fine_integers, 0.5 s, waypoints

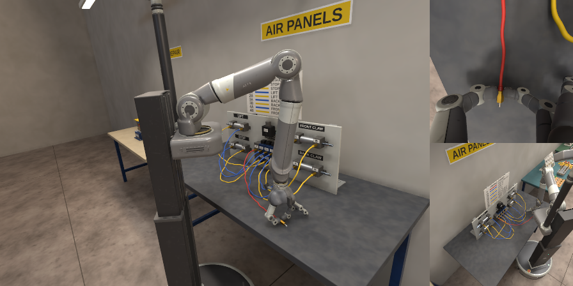R 397 -62 9, 0 0 -100, 90 44 0, 7, tips 0 -18 158, 30 122 159, 0 13 159, -30 122 159. Base. Camera 176 -952 701, -4 95 -31, 100 1 -10
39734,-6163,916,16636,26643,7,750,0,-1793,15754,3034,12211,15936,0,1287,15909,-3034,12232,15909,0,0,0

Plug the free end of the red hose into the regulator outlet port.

39717,-6172,877,16639,26643,6,0,0,-1289,15558,3034,11891,16247,0,475,15648,-3034,11392,16534,-1,0,0
